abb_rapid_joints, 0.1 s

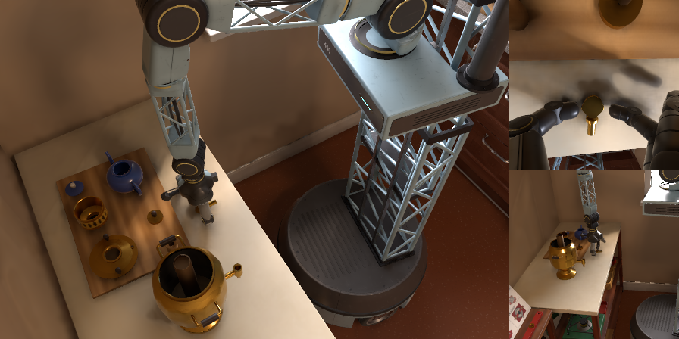R joints -2 70 -3 112 24 -2 64, 571 -23 789, -1 -6 -100, 5 -100 6, 46, tips 0 -36 158, 30 122 159, 0 34 160, -30 125 157. Torso joints 760. Camera 646 802 2077, -17 -56 -81, -94 34 -4
MoveAbsJ [-1.9,70.4,-2.8,111.5,24.3,-1.6,63.6], vmax, fine, tool0;
g_MoveTo 46.1;
Set_thumb [0.0,-35.7,157.6];
Set_index [30.3,122.5,159.0];
Set_middle [0.0,33.7,159.8];
Set_ring [-30.3,124.5,157.1];
Set_torso [760.3];

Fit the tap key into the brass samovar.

MoveAbsJ [-1.8,70.7,-2.8,111.4,24.5,-1.7,63.8], vmax, fine, tool0;
Set_thumb [0.0,-35.6,157.7];
Set_index [30.3,125.7,155.9];
Set_middle [0.0,34.0,159.6];
Set_ring [-30.3,125.1,156.9];
